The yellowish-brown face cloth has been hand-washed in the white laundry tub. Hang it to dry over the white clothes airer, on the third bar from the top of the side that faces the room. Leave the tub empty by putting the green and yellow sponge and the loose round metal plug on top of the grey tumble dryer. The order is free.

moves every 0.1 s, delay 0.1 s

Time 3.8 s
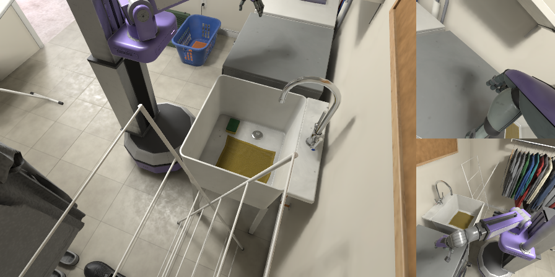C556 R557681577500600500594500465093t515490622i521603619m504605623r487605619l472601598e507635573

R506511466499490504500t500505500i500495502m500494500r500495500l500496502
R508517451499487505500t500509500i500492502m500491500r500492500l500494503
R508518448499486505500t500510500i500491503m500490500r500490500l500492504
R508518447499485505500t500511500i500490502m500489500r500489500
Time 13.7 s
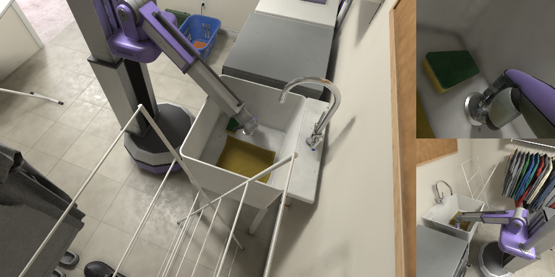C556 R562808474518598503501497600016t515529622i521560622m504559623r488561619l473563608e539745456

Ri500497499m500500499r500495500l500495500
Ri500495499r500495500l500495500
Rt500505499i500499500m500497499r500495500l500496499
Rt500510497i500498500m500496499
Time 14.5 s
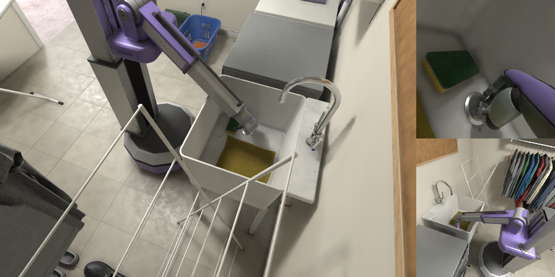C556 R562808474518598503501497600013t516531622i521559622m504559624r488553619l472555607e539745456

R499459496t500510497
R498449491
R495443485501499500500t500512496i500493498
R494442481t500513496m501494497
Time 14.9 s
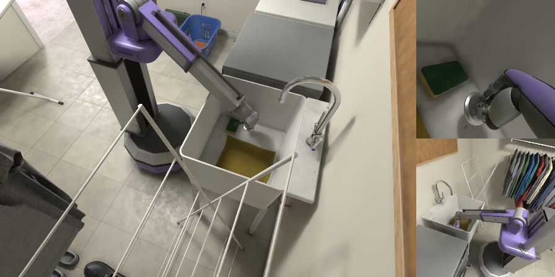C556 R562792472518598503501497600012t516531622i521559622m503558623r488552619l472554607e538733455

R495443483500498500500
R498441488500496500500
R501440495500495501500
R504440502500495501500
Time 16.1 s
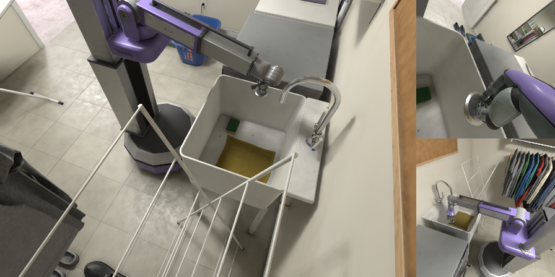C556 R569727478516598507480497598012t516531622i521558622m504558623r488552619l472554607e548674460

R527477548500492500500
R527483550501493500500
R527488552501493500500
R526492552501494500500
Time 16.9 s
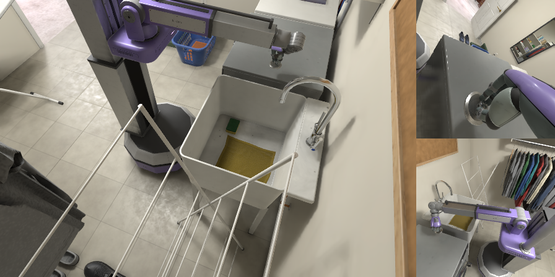C556 R591716521514598510460496592012t516531622i521558622m504558623r488552619l472554607e572664495

R520522541501495500500
R512532527501497500500
R505535513
R500529504
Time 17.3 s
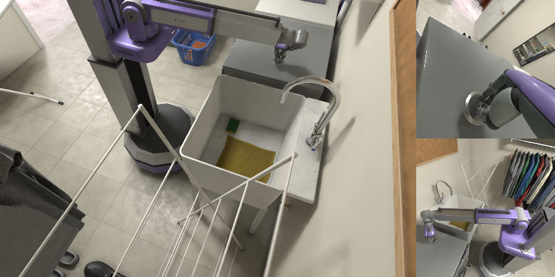C556 R598724536513599511455496589012t516531622i521558622m504558623r488552619l472554607e582672510

R499517500t499513496m501493497
R499507499
hold
hold
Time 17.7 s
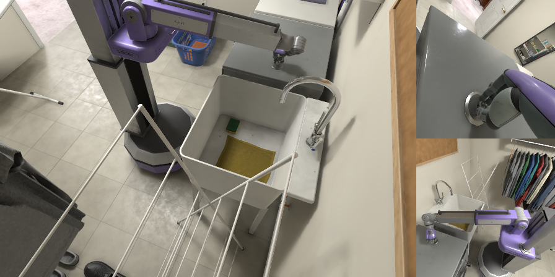C556 R599733537514598511455496589012t515531622i521558622m504558623r488552619l472554607e583680511

hold
hold
hold
R498498499
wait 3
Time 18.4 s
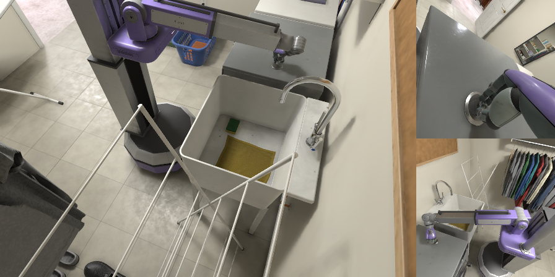C556 R599733537514598511455496589012t515531622i521558622m504558623r488552619l472554607e583680511

Rt500507498i500497499m500496498
R498498499t500501500i500501500m500501500
R498497499t500499500r500501500l500501500
R499495499
R499485499t500499500i500501500m500500499r500502500l500502500
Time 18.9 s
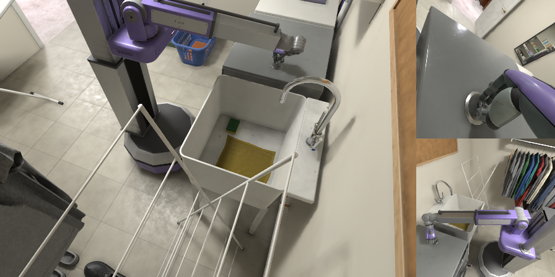C556 R598733537514598511455496589016t515529623i522560622m504560624r488552619l472554607e583679511

R497473496500499500500t500499500m500501500r500502500
R488465485499497500500t500495499i500505500m500505499r500506500l499506501
R480465472499496500500t500494499i500510501m500511500r500510500l499513501
R472475461498494500500t500492500i500514501m500513500r500513500l499515501
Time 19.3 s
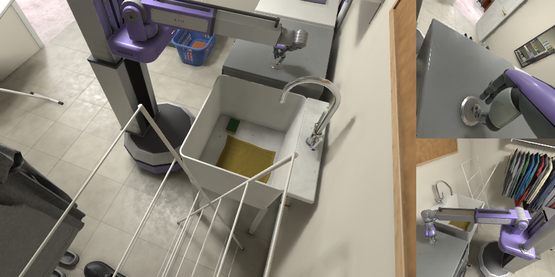C556 R596722533514599511453497588021t515526622i522563622m504563623r488557619l472558607e582672509

R468485455498493500500t500492500i500515501m500513500r500515500l500515500
R465494452497493500500t500490500i500514500m500511500r500517500l499515499
R465498451497493501500t500490500i499513500m500511500l501512498
R464502451497492501500t500489500i499512499m500511500r500515500l502510498
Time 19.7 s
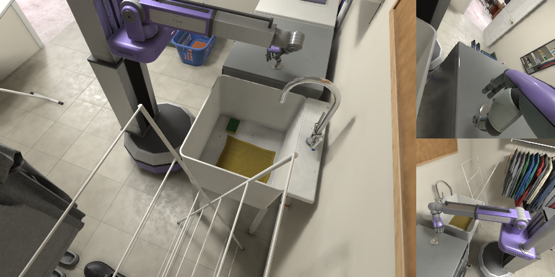C556 R584717515513599509445500584048t515516622i522581623m504579623r488576620l471578607e572665497

R464505452497492501500t500489500i500511499m500511500r500515500l502509497
R464508452497492501500t500488500i500511498m500511500r500514500l501508497
R464511453497492502500t500488500i500510498m500511500r500510500l500511496
R464515454496492502500t500488500i500510497m500511500r500512500
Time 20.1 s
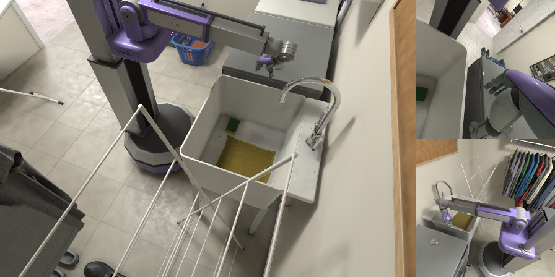C556 R570719496512599507437502577076t515502622i521595622m504592623r488593620l473589604e562666483

R463520456496492503500t500490500m500511500r500512500l499510495
R465527460496492503500t500493500l499507496
R467534465496492504500
R470542472496493504500
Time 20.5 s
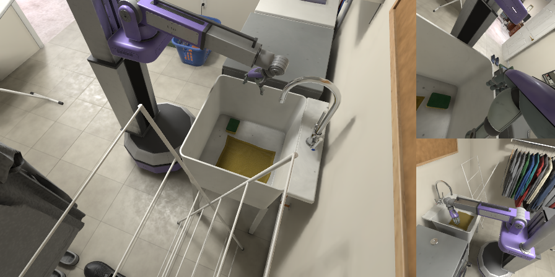C556 R556728479508600504428503570093t515490622i521603619m504604623r487606620l472600599e553672472

R473548479496493505500
R475553485496493505500
R478555490496494504500
R481555495496495504500
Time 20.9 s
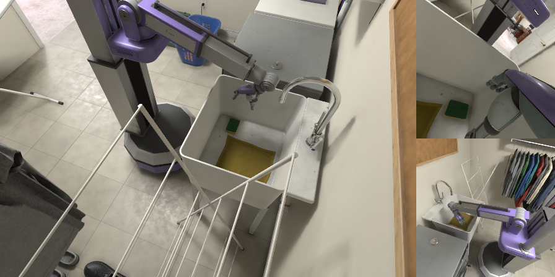C556 R547745471502600500423502563093t515490622i521603619m504605623r487606620l472601599e548688467

R483556499496495504500
R486556505497494503500
R489555511497495503500
R493554518497496503500
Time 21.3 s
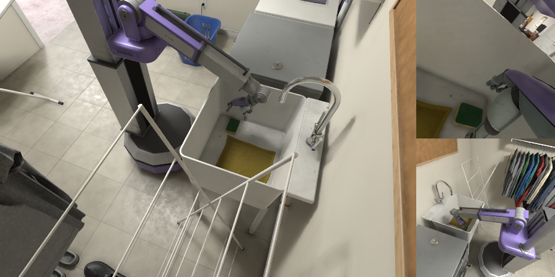C556 R540771471497600495418501557093t515490622i521603619m504605623r487606620l472601599e545708470

R497552521
R499547518499499501500
R499540511499499501500
R499523505
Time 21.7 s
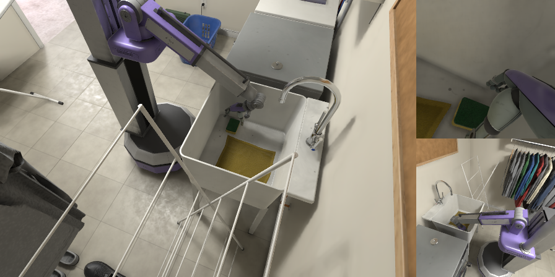C556 R538791478494599492416500554093t515490622i521603619m504605623r487606620l472601599e546727478

R500508502
hold
hold
hold
hold
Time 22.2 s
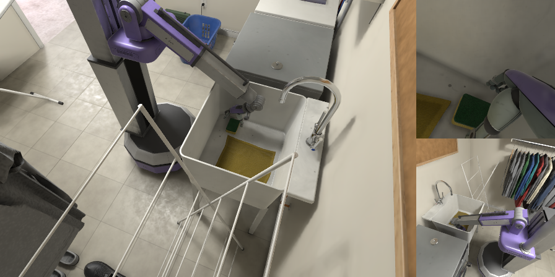C556 R538795479494599491416500554093t515490622i521603619m504605623r487606620l472601599e547733480

hold
R500500500
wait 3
R499511501t500504500i500497501m500497500r500496500l500498501
R500522502t500507500i500494502m500493500r500493500l500495503
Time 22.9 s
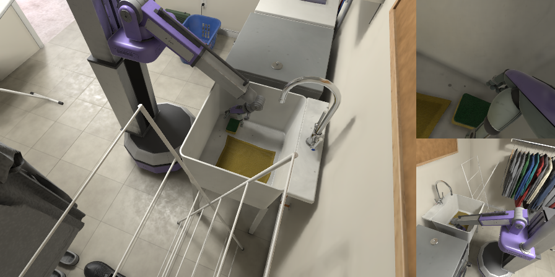C556 R539796479494599491416500554093t515490622i521603619m504605623r487606620l472601599e547733479

R500527502t500510500i500491503m500490500r500490500l500493504
R500525500t500510500i500490503m500489500r500490499l501493503
R499520500t500510500i500489502m500489500r500490500l501493503
R499515500t500511499i500489501m500489499r500490500l501492503
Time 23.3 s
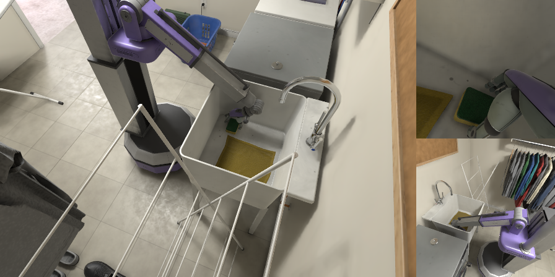C556 R539805479494599491416500554080t515500622i521594622m504595623r488595620l472594602e548742480

R499508500t500510500m500490500r500495500l500493502
Ri500495500m500496500r500496500l500497501
Rt500502500i500498500m500499500r500495500l500497501
Rt501513499i500490500m500495499r500492500l500495502
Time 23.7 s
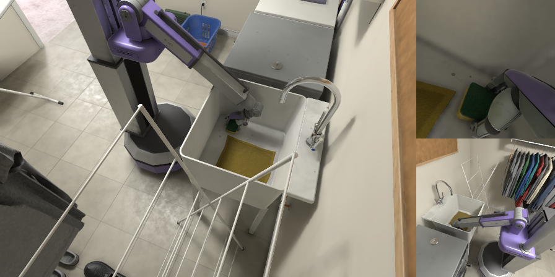C556 R539809479494599491416500553061t515508622i521584623m504585623r488588620l472587605e548746480

Rt502529495i500481499m500489499r500490500l500492502
Rt503539490i499476497m500486498r500491500l500492502
Rt502530492m500488498r500491500l500493501
Rt500516496i500488498m500492499r500491500l500493501
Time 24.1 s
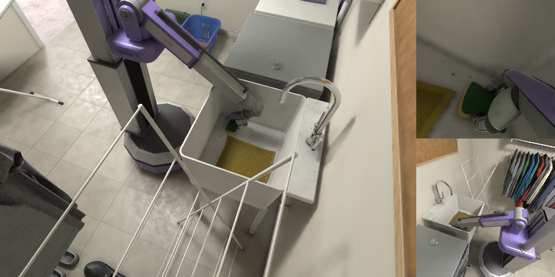C556 R539809479494599491415500553043t517519622i521575623m504579623r487581620l472581607e548746480

Rt498504499i500494499m500496500r500492500l501494501
R500500500t498499500i501496500m500498500r500493500l501495500
Ri500495500m500496500r500492499l501494500
Rt498503500i500495500r500492499l500494500
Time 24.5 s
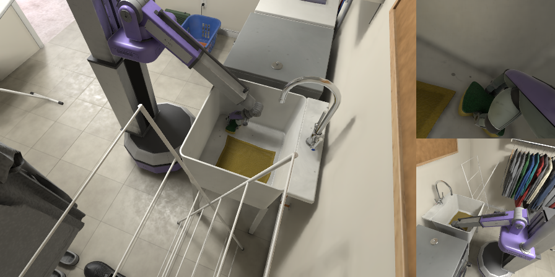C556 R539809479494599491416500554034t517522621i521571623m504574622r487574620l472573608e548746480

Rt498504499i500495499m500497500r500492499
Rt498504499m500497500l500496500
Rt498504499m500498500
Ri500497500
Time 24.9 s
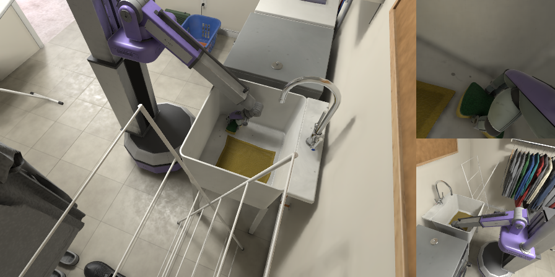C556 R539809479494599491416500554039t517516622i521570623m504572623r487569620l472568608e548746480

Rt498505500
R499494499m500499500
R499479499500501500500t498505500i500497500
R498463496500502500500
